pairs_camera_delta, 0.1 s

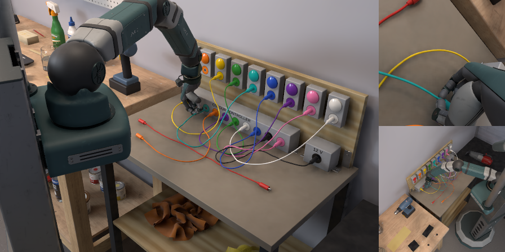R 32 -41 1591, 45 88 14, -47 10 87, 0, tips 17 37 106, 19 52 108, 7 45 63. Base. Camera 1656, -1 -86 -51

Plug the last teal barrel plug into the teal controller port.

position x=+0 y=+0 z=+0 rotation rx=+0.3 ry=-0.1 rz=+0.1 thumb thumb_x=+1 thumb_y=+4 thumb_z=-2 index index_x=+1 index_y=-6 index_z=-3 middle middle_x=+0 middle_y=+0 middle_z=+0 | base forward=+0 left=+0 turn_left=+0.0
